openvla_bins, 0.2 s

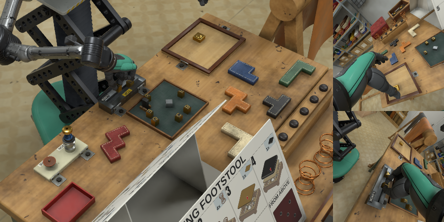R -141 -79 1623, -2 70 71, 62 -55 56, 3, tips 15 33 124, 17 57 126, 7 45 63, -10 42 56, -22 42 51. L 59 -344 1640, -2 70 72, -83 -41 38, 96, tips 15 12 123, 21 -106 124, 4 -106 125, -13 -107 122, -28 -104 102. Camera 1175, 2 -70 -72

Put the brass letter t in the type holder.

129 128 130 128 129 128 0 128 128 128 128 128 128 128 128 128 128 128 128 128 128 128 128 128 128 128 128 128 255 128 128 128 128 128 128 128 128 128 128 128 128 128 128 128
